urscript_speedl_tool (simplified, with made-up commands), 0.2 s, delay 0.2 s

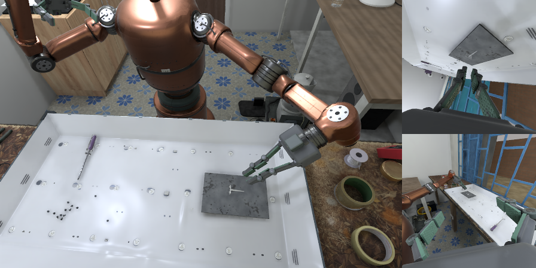R -431 334 737, 70 24 -67, -59 -32 -74, 138. L 119 577 278, -79 55 -27, 33 1 -94, 15. Camera 682, -4 80 60, 100 5 0

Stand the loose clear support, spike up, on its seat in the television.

right: speedl(in_tool([0.000, 0.000, 0.000, 0.00, 0.00, 0.00]), a=5)
right: rq_move(0)
left: speedl(in_tool([0.007, -0.002, 0.013, 0.00, 0.00, 0.00]), a=5)
left: rq_move(227)
